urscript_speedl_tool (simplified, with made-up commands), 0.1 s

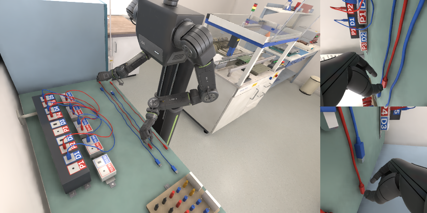R -308 712 1043, -49 67 56, -79 -7 -61, 10, tips 13 24 104, 13 55 105, 5 36 62, -9 34 55, -18 32 50. L 71 714 552, 42 67 -61, 79 7 61, 9, tips 13 -24 105, 13 -55 105, 6 -36 62, -8 -34 55, -18 -33 50. Base. Camera 743, 12 64 76, 98 -18 0

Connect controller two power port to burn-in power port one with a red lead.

right: speedl(in_tool([0.029, 0.000, 0.029, 0.00, 0.00, 0.00]), a=5)
right: rq_move(224)
right: set_thumb([0.000, 0.000, 0.000])
right: set_index([0.000, 0.000, 0.000])
right: set_middle([0.000, 0.000, 0.000])
right: set_ring([0.000, 0.000, 0.000])
right: set_little([0.000, 0.000, 0.000])
left: speedl(in_tool([0.030, 0.004, 0.026, 0.00, 0.00, 0.00]), a=5)
left: rq_move(225)
left: set_thumb([0.000, 0.000, 0.000])
left: set_index([0.000, 0.000, 0.000])
left: set_middle([0.000, 0.000, 0.000])
left: set_ring([0.000, 0.000, 0.000])
left: set_little([0.000, 0.000, 0.000])
set_base([0.000, 0.000, 0.00])
